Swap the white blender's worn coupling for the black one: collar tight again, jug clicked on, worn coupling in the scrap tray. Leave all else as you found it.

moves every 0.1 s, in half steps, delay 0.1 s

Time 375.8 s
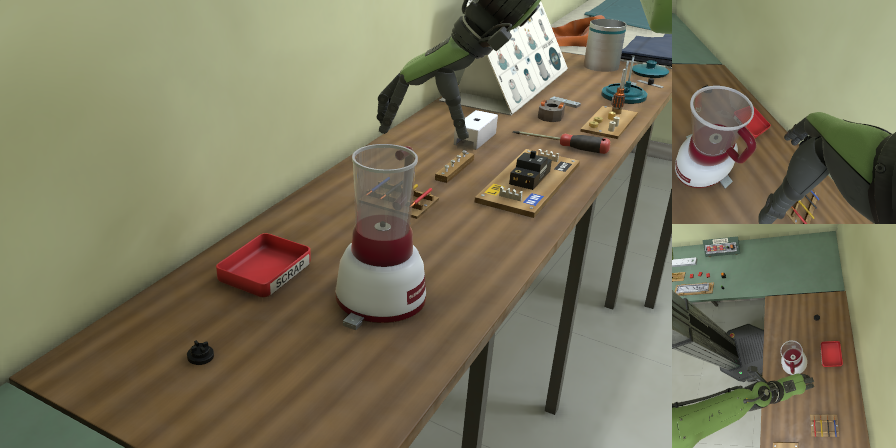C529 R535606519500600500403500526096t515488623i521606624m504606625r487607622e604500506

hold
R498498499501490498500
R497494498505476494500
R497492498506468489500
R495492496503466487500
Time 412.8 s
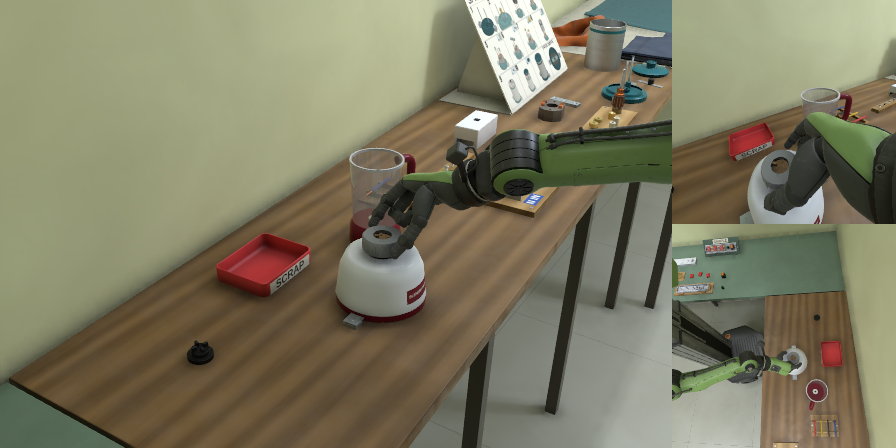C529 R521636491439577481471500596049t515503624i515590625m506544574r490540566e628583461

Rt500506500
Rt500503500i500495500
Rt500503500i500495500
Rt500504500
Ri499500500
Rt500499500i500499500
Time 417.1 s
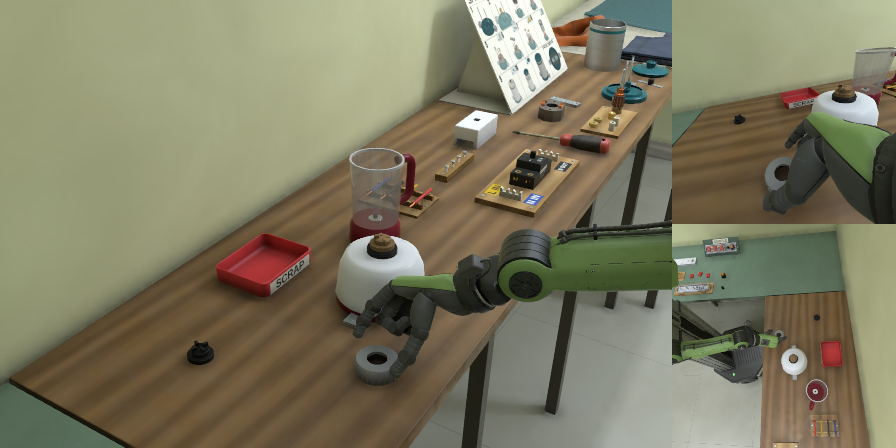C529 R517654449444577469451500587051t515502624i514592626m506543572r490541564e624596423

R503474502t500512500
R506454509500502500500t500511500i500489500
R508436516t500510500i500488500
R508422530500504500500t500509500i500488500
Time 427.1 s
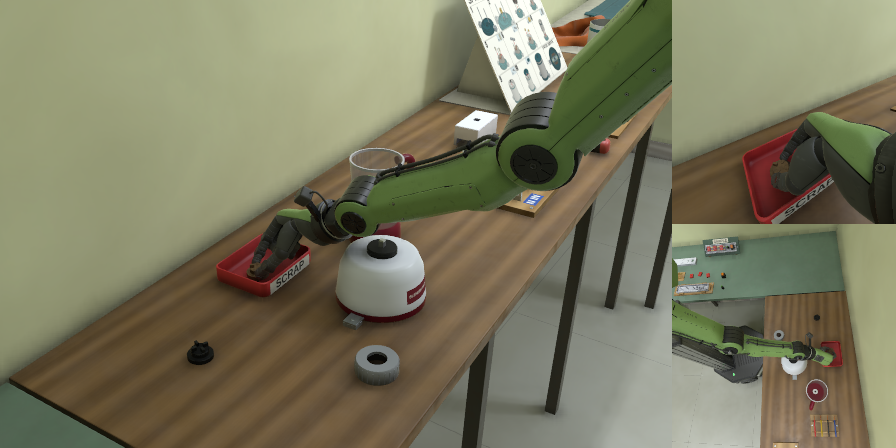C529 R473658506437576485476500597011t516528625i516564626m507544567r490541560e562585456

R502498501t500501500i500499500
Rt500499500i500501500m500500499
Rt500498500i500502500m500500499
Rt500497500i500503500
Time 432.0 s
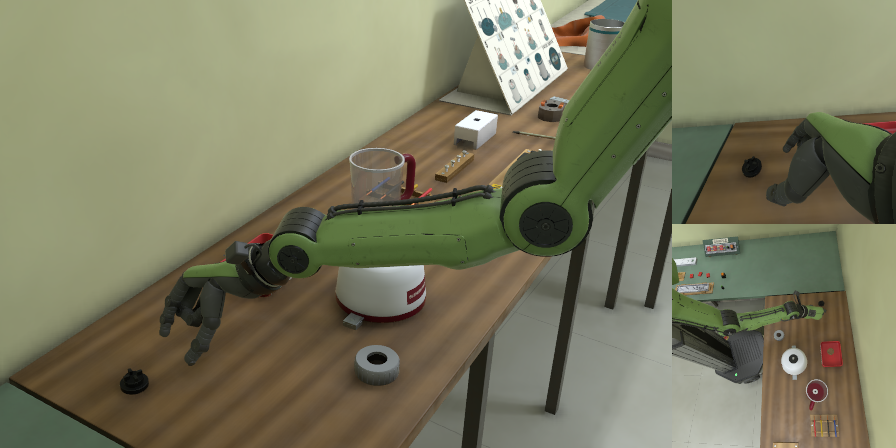C529 R452652451454582465440500580036t515511625i515582626m506543574r490540566e559592432

R499500504499502501500
R501500501
hold
hold
hold
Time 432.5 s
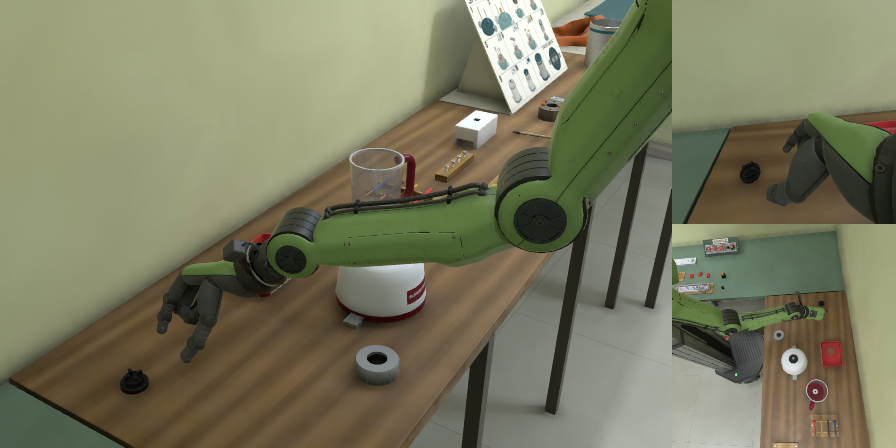C529 R451652452452581465441500581036t515511625i515582626m506543574r490540566e557592432

hold
B500500505
B500500519
R500500497 B500500537
B500500549
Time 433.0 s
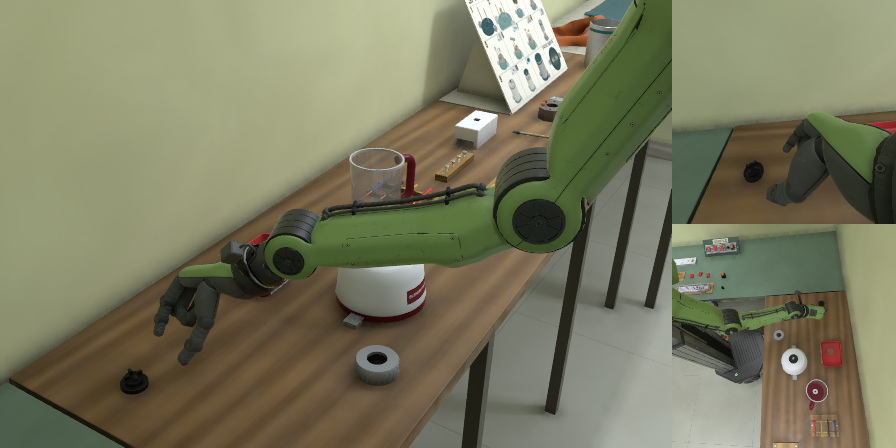C529 R449652449453581464439500579036t515511625i515582626m506543574r490540566e556592432

R497500497 B500500547
B500500534
R501500502
R504500505
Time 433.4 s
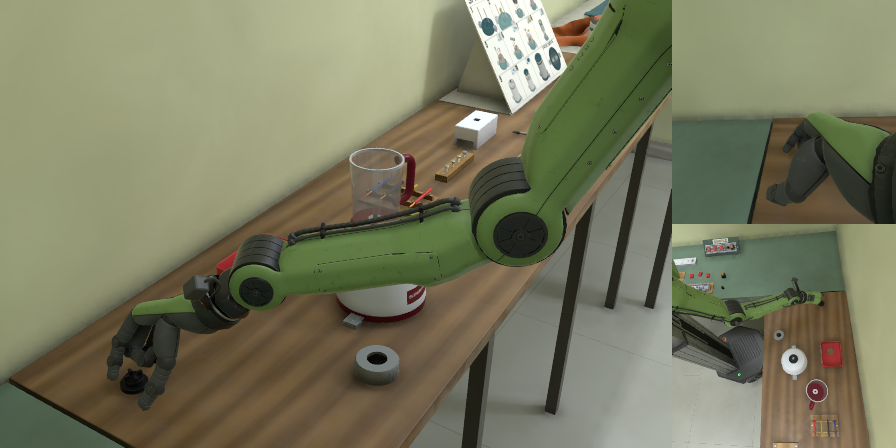C529 R441652428458581459429500571036t515511625i515582626m506543574r490540566e549592425

hold
hold
hold
hold
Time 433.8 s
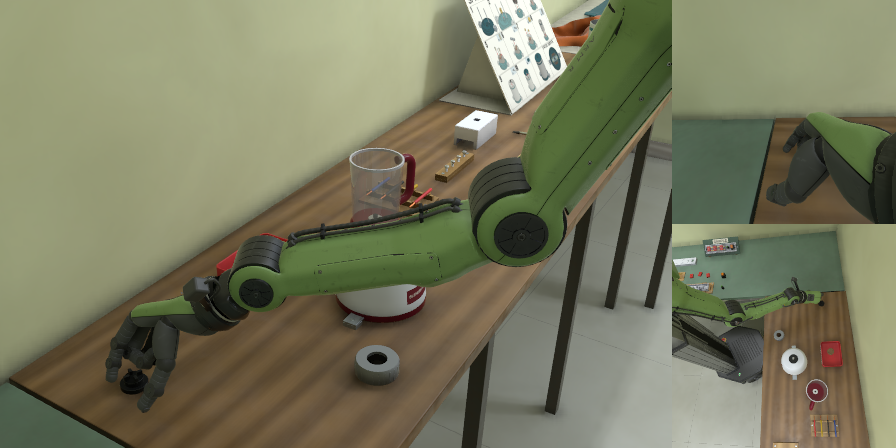C529 R441652428458581459429500571036t515511625i515582626m506543574r490540566e549592425

hold
R501498502
R503492510500502500500
R504486523500504500500
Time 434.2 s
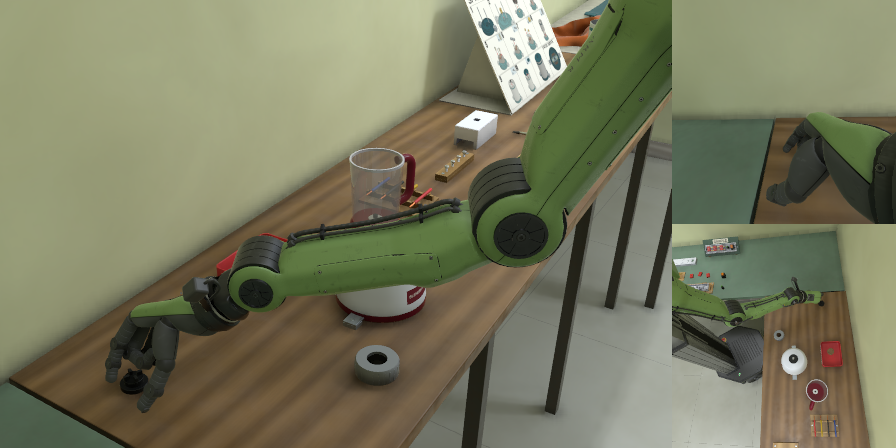C529 R441652428458581459429500571036t515511625i515582626m506543574r490540566e549592425

R509484545500508500500
R513486562500512500500
R514498567500512500500
R510512559500512500500
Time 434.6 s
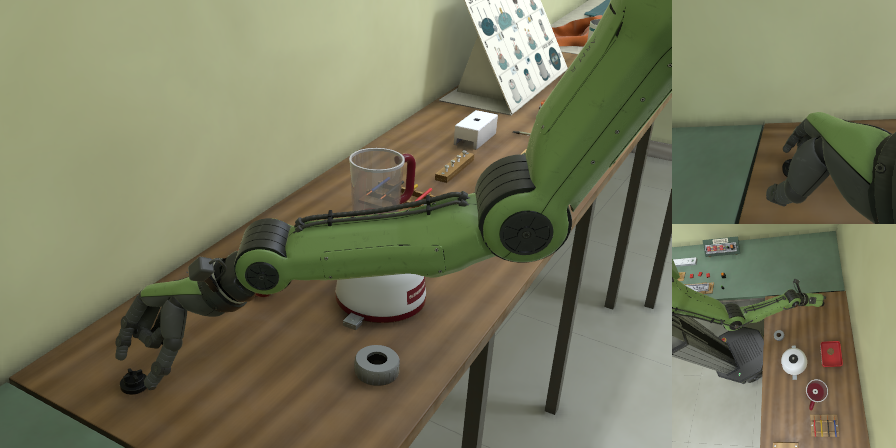C529 R443649437456581461434500575036t515511625i515582626m506543574r490540566e552593430

R508518540
R503514526500504500500
R502508512500502500500
R501502504
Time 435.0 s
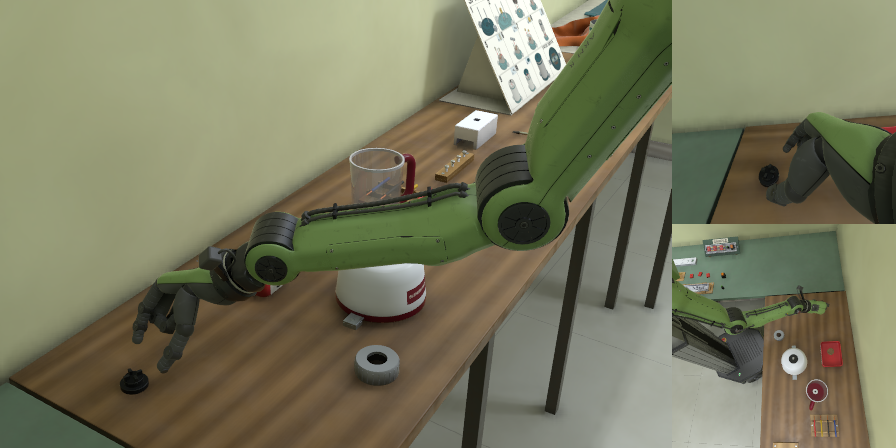C529 R444651446454581464438500579036t515511625i515582626m506543574r490540566e552592434

hold
hold
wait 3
R495504497502498499500t500507500i500496500
R488510492502496499500
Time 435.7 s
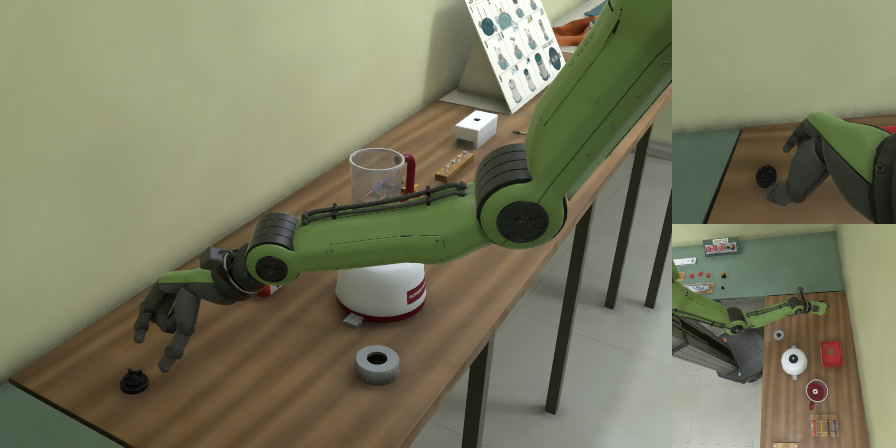C529 R444652447454581464438500579036t515512625i515582626m506543574r490540566e552592434

R479518484503494497500i500495500
R475524479502494496500t500505500i500495500
R477524482502494496500i500494500
R487522490t500504500i500494500
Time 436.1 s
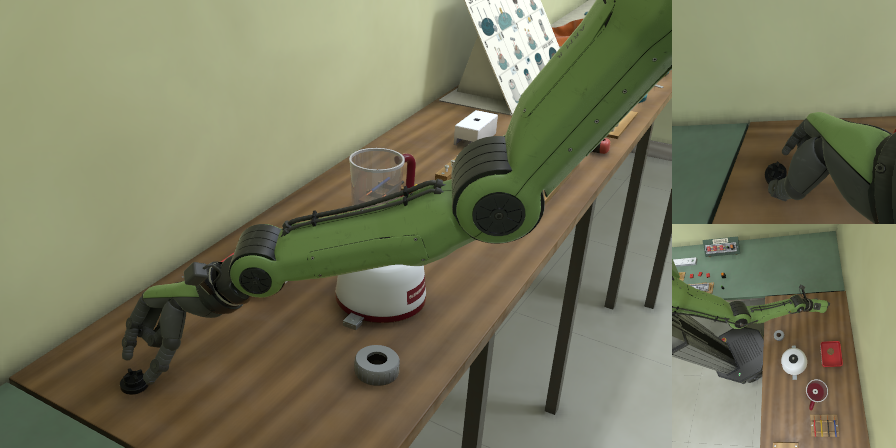C529 R440656443457582463435500576025t515519625i516576626m506543574r490540566e545589432

R493516495t499505500i499493500
R499510498t499505500i499493500
Rt500505499i500493499
Rt500502499
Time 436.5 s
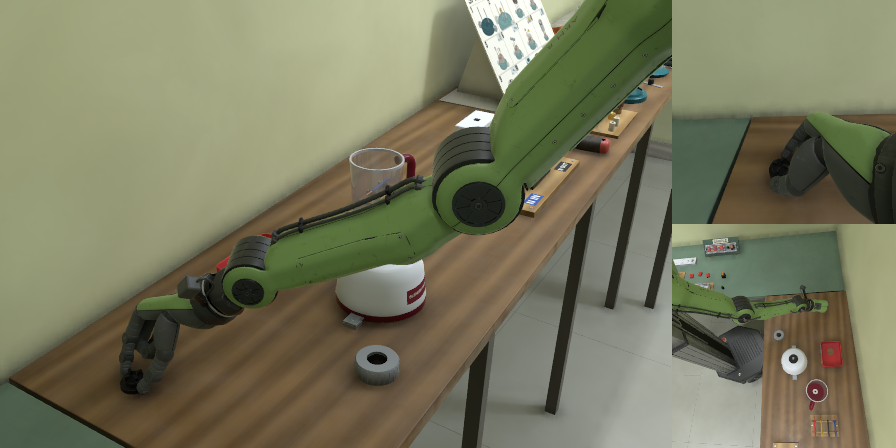C529 R439659443458583463434500575017t515524625i515569626m506543574r490540566e540586432

Rt500505499i501493499
Rt500508498i501492498m500500497r500500498
Rr500500497
Rt500507499i500493498m500500497
Rt500507499i500493499m500500497r500500497
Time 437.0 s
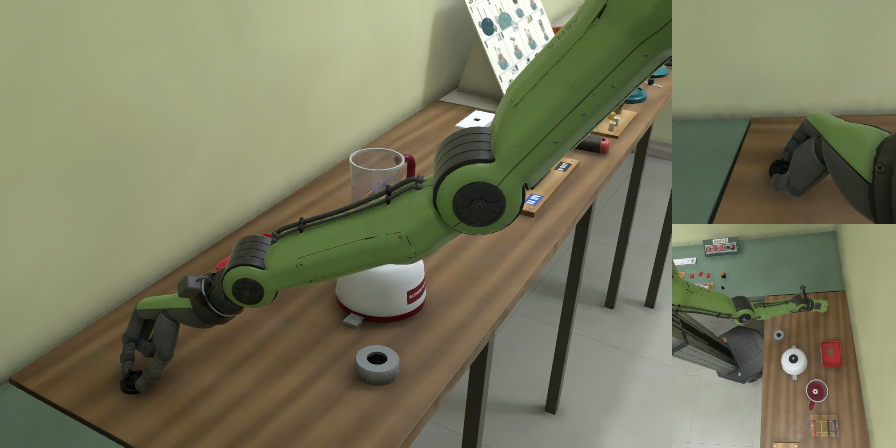C529 R439659442458583463434500575011t515527624i516563625m506543572r490540564e540586432

Rt501508498i501492498m500500497r500500497
Rt500510498i501491498m500500497
Rt501512497i502490497m500500497r500500497
hold
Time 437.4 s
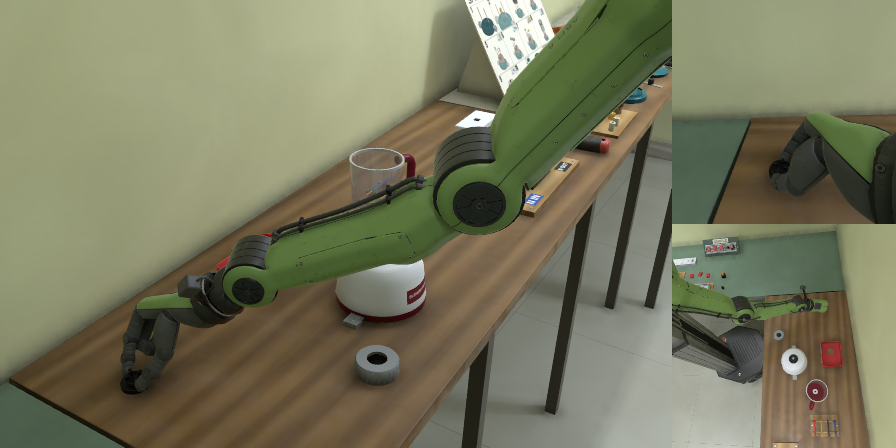C529 R439659443458583463434500575011t515527624i516562625m506544568r490540560e540586432

Rm500500497r500501497
R499502498
R499494498i501489497m500500497
R500484500m500501498r500501499
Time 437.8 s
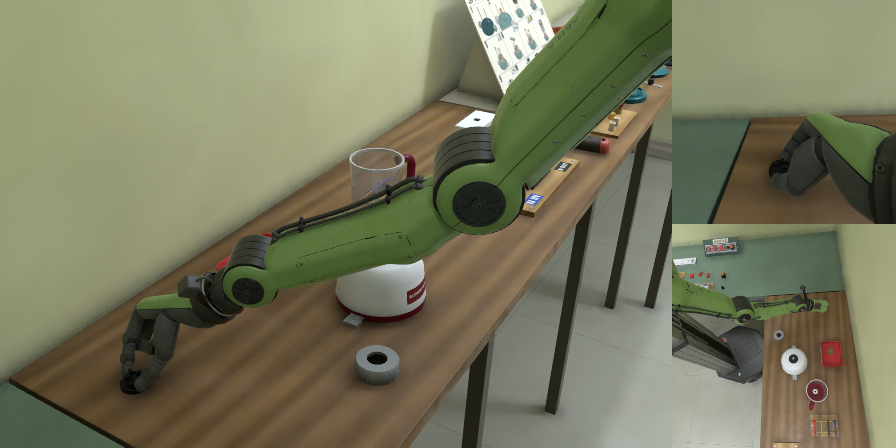C529 R439659443458583463434500575010t516528624i516563625m506544565r490541557e540586432

R500462500t500509498i501491497m500501498
R504442502t500506499i500494498r500502499
R514420507500504500500t500504500i500496499m500500501r500501501
R524410514500506500500t500505499m500500503r500500502
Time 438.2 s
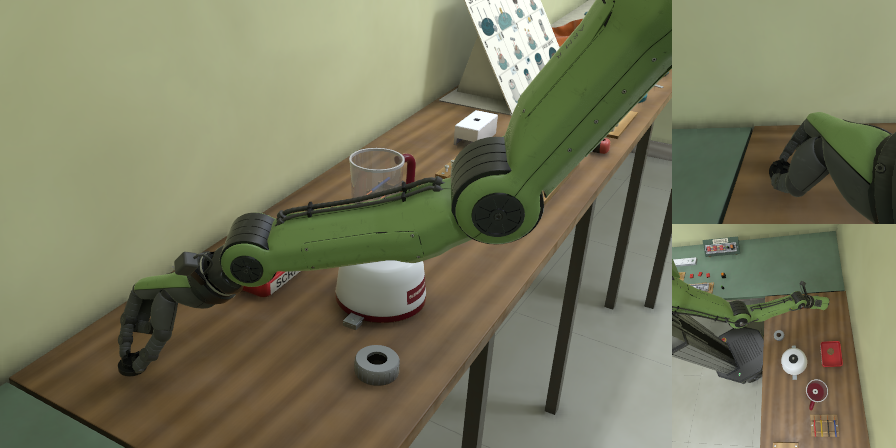C529 R439649443458583464435500576011t515527624i515563625m506545563r490543556e545589432

R534420519500506500500t501506499i501495499
R538438520500508500500t501507498i501493498
R531460516498506501500t500508498i501492498m500500499
R520476509t500509498i501491497r500500499
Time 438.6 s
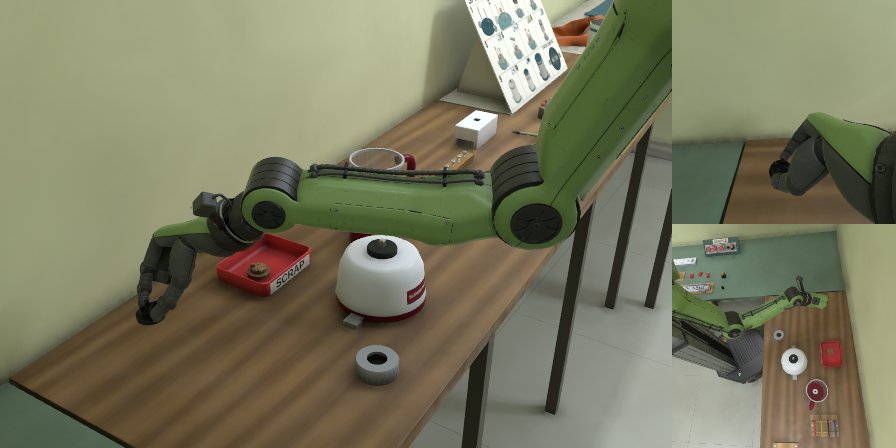C529 R447634447456583466439500579011t515528624i515563625m506545566r490542558e556593436

R508490504500502500500t500507498i501492498m500500498r500501498
Rt501504499i501495499m500500499r500500499
Rm500500501r500500501
R500500500t501505499m500500502r500499502
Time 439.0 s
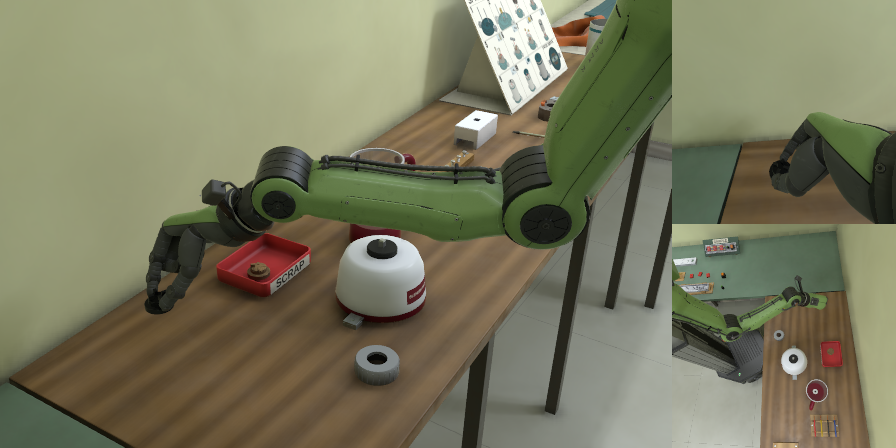C529 R448632448455583467440500580011t515527624i515563625m506544564r490543557e559594437

hold
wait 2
B500500495
B500500482
B500500463
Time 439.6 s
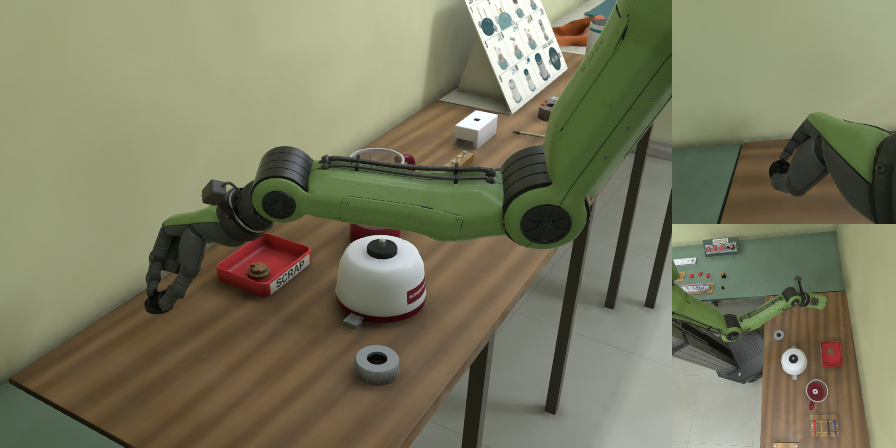C529 R448632448455583467440500580011t515527624i516563625m506544565r490542559e559594438

R503500503 B500500448
B500500440
B500500441
Rm500500501r500500501 B500500450
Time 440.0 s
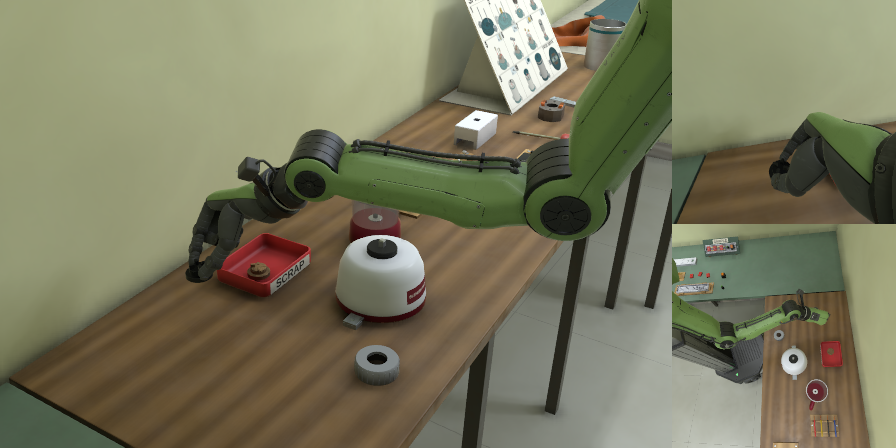C529 R461632469451583474452500588011t515527624i516563625m506544565r490542559e568594443

B500500466
B500500485
R497498498
hold
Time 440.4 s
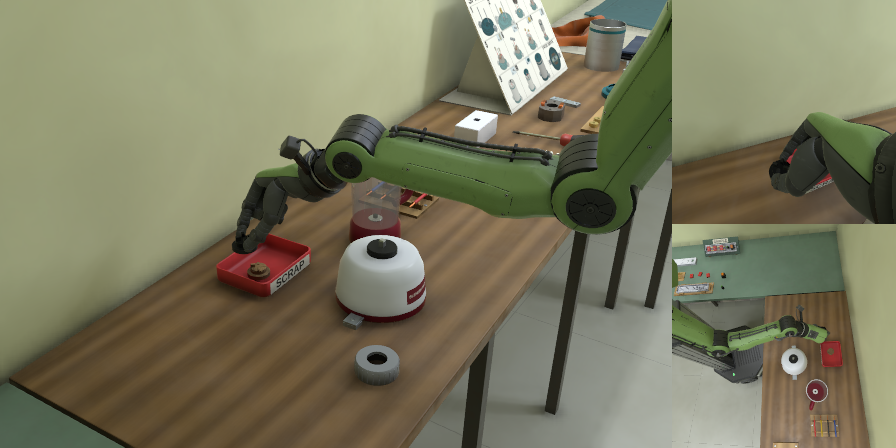C529 R472632484448583479462500593011t515527624i516563625m507544566r490542560e576594446

hold
hold
hold
R507490500500502500500
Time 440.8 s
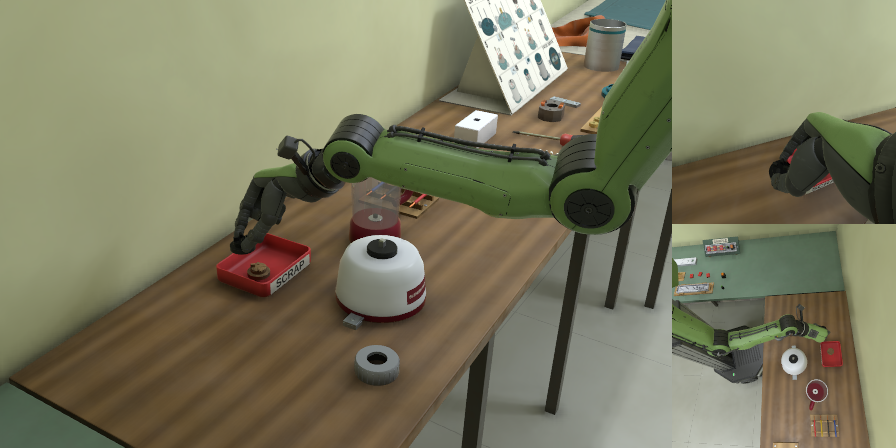C529 R471632483449583479462500592011t515527624i516563625m507544566r490542560e576594446

R516476502
R532456503500506500500
R545442506500508500500
R563436509500512500500
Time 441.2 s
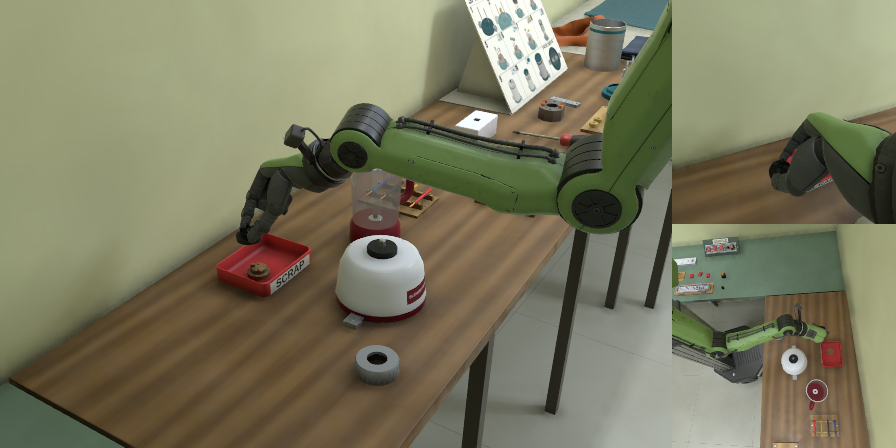C529 R474626484448583480464500593011t515527624i516563625m507544566r490542560e579594447

R579440510500514500500t501507499i501493498r500500499
R591456511500516500500t501508499i501492498m500500499r500500498
R599476513500516500500t501509498i501491497m500500498
R603502515500512500500t501510497i501490497r500501498
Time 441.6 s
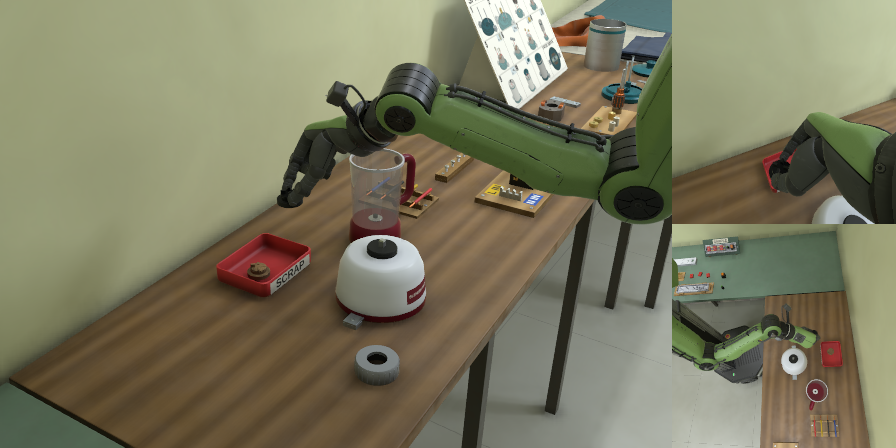C529 R491614486446583486474500596011t515528624i516563625m507544566r490542559e594594453

R598524514500508500500t501511497i502489497m500501498
R587546513500502500500t500510498i501491498r500501498
R572558513500496500500t500506499i500494499r500500499
R555562510501492498500t500504499i500495499m500499501r500499501
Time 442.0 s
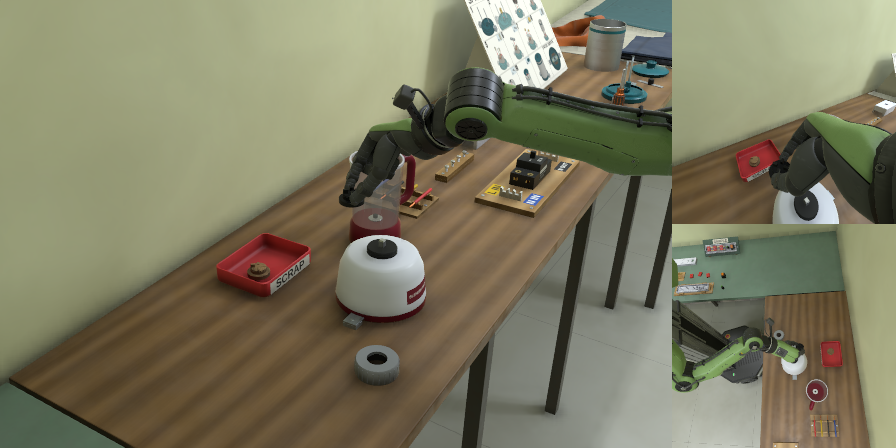C529 R511618490445583489480499598011t515528624i516563625m507545564r490543557e617587461

R538554505501490498500m500499502
R519540501r500499502
R507528500500496500500m500500502r500500502
R500514500
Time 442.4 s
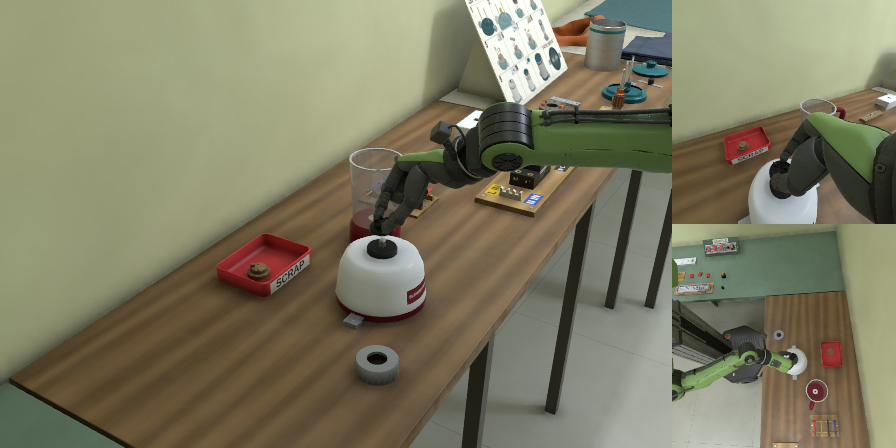C529 R520630491446583486474499597011t515527624i515563626m507544565r490542558e626583462

R500504500
hold
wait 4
R500502500
R500506500
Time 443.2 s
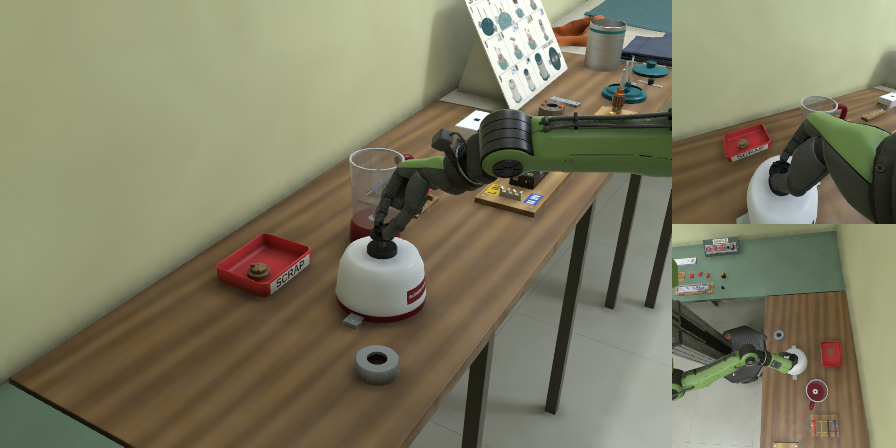C529 R520631491446583486473499596011t515527624i515563626m507544566r490542559e626584461

R502508501500498500500
R500510503
R499512502
R498512499
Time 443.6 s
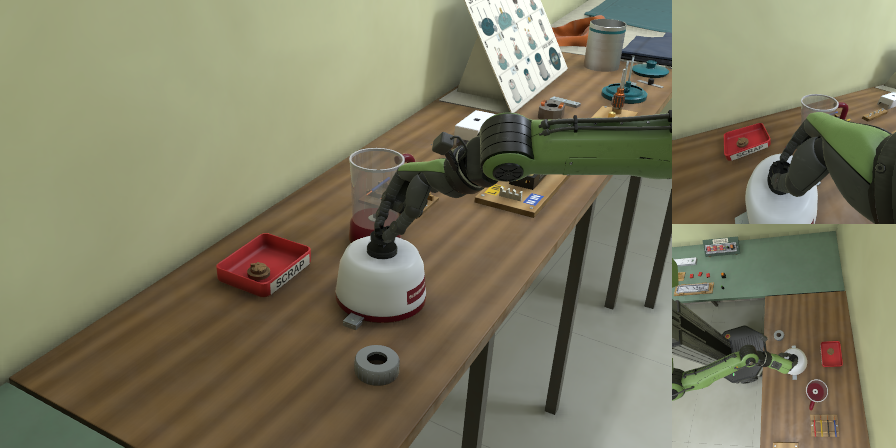C529 R521633492446583486473499596011t515527624i515563626m507544566r490542559e626584461

R500510500500498500500
R500510500
R500510500
R500508500
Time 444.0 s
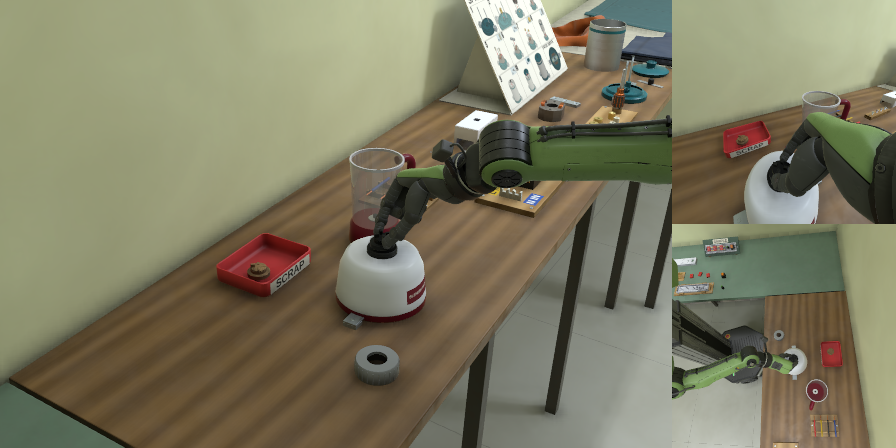C529 R520636492446583485472499596011t515527624i515563626m507544566r490542559e626585460

R500508500t501506499i501494498m500500501
Rt501507499i501493498
R500500500t500508498i501492497m500500499r500500499
R500500500t500509498m500501497r500500498
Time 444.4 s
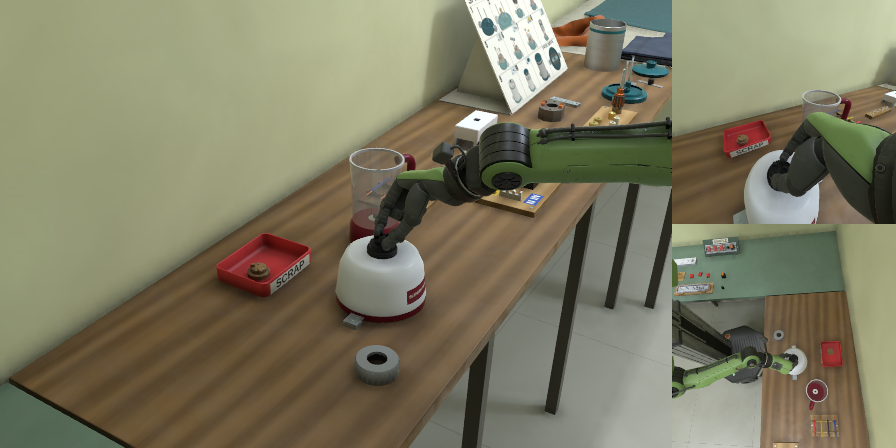C529 R520636492446583485472499596011t515527624i516563625m507544567r490542559e625585460

Ri501492498m500500497
Rm500501498r500501498
hold
hold
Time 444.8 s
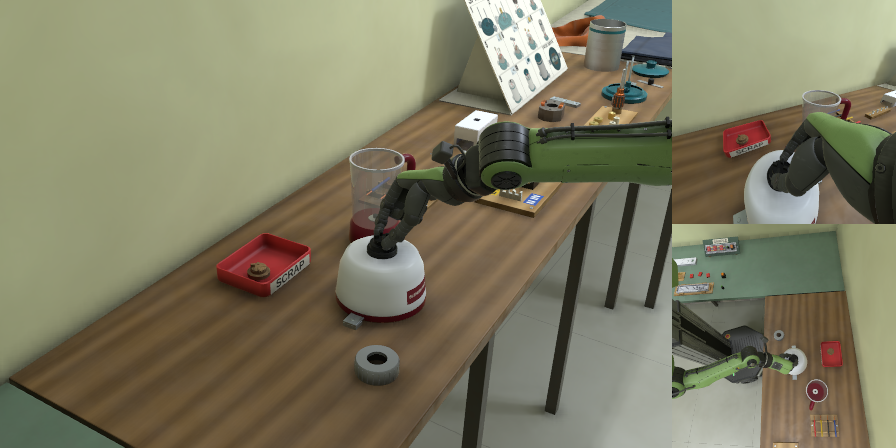C529 R520636492446583485472499596011t515527624i515563625m507545564r490542557e625585460

R500498500t500506499i501494499
R500496500t500502500i500498500
Rt500499500i500501500
Rt500498500i500502500
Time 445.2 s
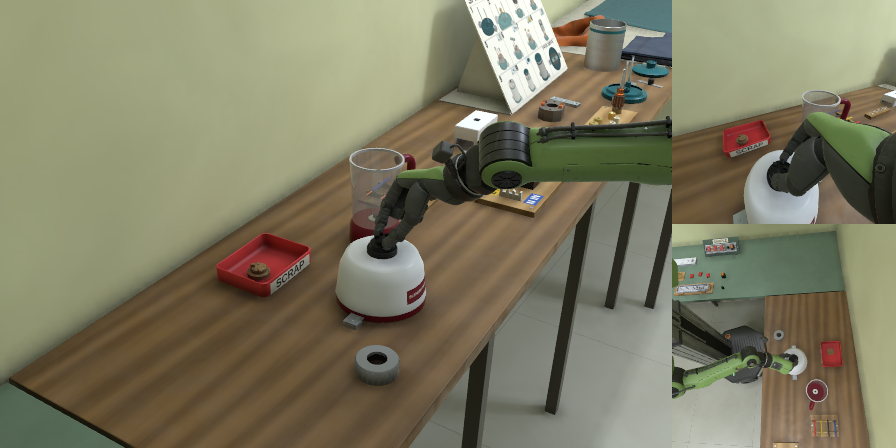C529 R520636492446583485472499596012t515527624i515563626m507545563r490543556e626585460

Rt500496500i500503500
Rt500495500i500505500m500499501r500499501
Rt501488500i500514500m500498504r500498504
Rt500481500i500521500m500500506r500497506
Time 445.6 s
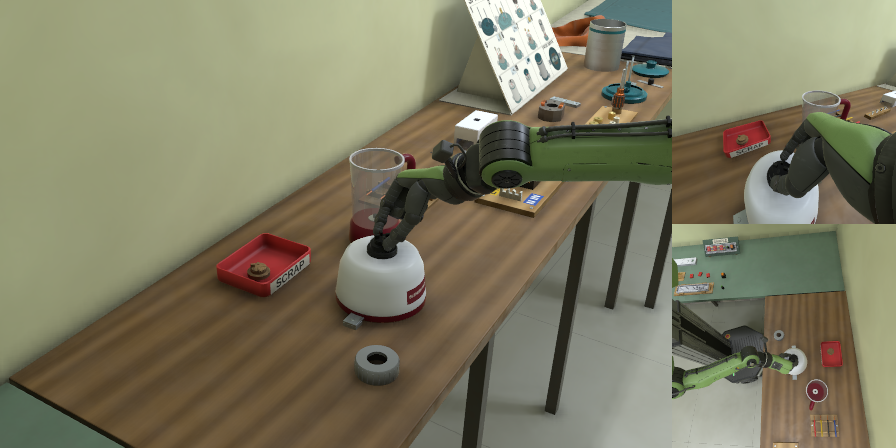C529 R520635492446583485472499596017t515524624i515567626m507545564r490543556e626585460

Rt500478500i500524500m500500506r500498506
Rm499500506r500499505
Ri500508499m499499505r500500504
R500498500t500496500i500504500
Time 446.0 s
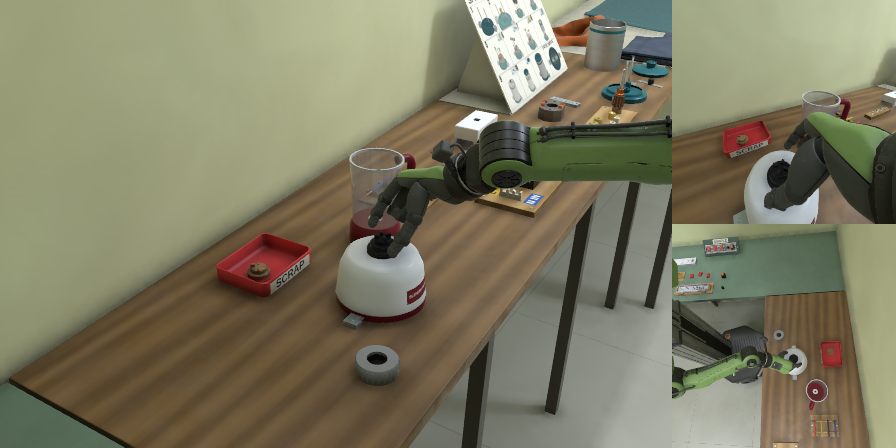C529 R520635492446583485472499596051t515502625i515592626m507544571r490540563e626585460

R500488500500502500500t500496500i500504500m500500502
R504476498498504499500
R508464481499502502500
R515460459498494503500
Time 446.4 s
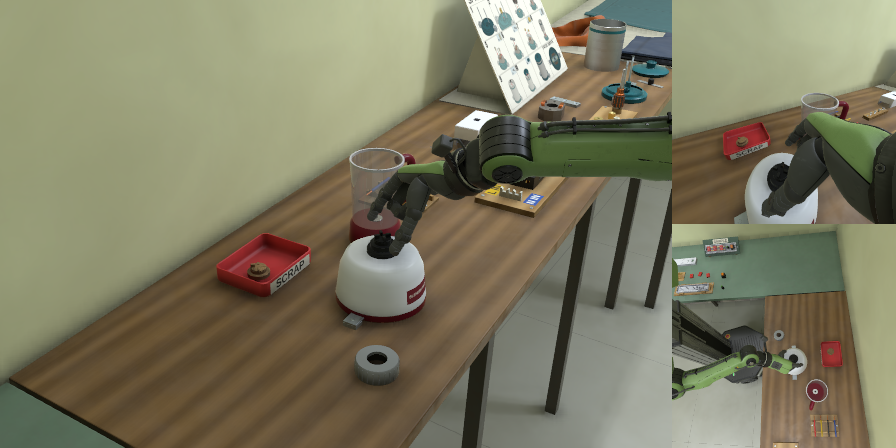C529 R521634492446583486473499596058t515497625i515597626m506544574r490540566e626584461

R514470429498484506500
R510490404497476508500
R505514395497476508500
R502532398497480508500
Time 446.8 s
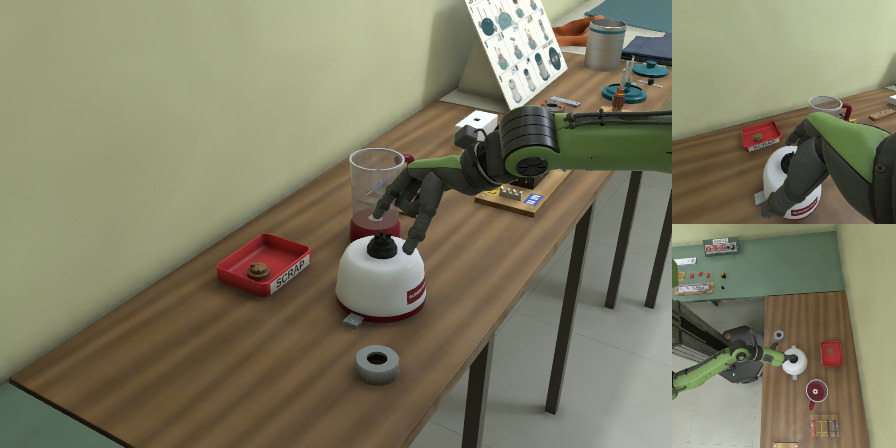C529 R523627481445581480466500594060t515496625i515597626m506544574r490540566e633583458

R502554412497484508500
R504576429496490505500
R504580446498494503500
R503570462499496502500
